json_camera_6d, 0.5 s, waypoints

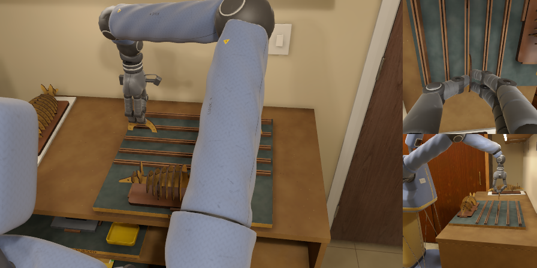R -206 -58 1276, 2 80 61, -19 60 -78, 0, tips 0 -10 175, 15 10 177, -15 10 177. Base. Camera 905, -4 -76 -65
{"arm": {"position": [-0.206, -0.058, 1.276], "rotation": [0.982, 0.098, -0.163, -0.189, 0.598, -0.779], "gripper": 0.000, "thumb": [0.000, -0.010, 0.175], "index": [0.015, 0.010, 0.177], "middle": [-0.015, 0.010, 0.177]}, "base": [0.000, 0.000, 0.000]}

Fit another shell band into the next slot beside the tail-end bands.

{"arm": {"position": [-0.134, -0.055, 1.155], "rotation": [0.747, 0.410, -0.523, -0.665, 0.449, -0.597], "gripper": 0.000, "thumb": [0.000, 0.017, 0.160], "index": [0.015, -0.010, 0.167], "middle": [-0.015, -0.011, 0.167]}, "base": [0.000, 0.000, 0.000]}
